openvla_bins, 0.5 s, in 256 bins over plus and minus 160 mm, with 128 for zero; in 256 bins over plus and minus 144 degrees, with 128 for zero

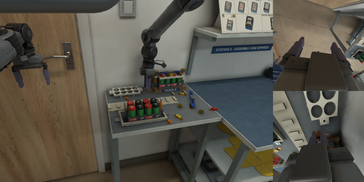R 64 -30 977, -2 87 50, -24 -49 84, 16. L -444 -36 718, -2 87 49, 95 -13 27, 94. Base. Camera 507, 2 -87 -49

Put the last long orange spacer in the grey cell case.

94 132 48 128 128 128 0 128 128 128 128 128 128 255 128 128 128
